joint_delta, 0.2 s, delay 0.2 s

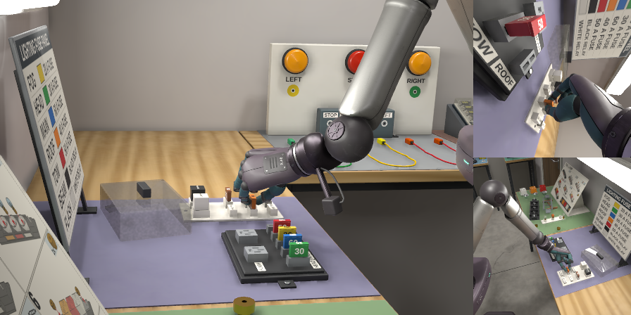R joints -41 48 0 105 84 -53 -91, 540 181 884, 27 -70 -66, 95 32 5, 0, tips 15 35 124, 16 56 126, 7 43 74, -10 40 66, -21 39 59. Torso joints 689. Camera 407 1306 1231, 14 -96 -23, -99 -15 3

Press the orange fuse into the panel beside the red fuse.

R500490501502506500491500t501506498i501494498m500500497r500500497l500500497
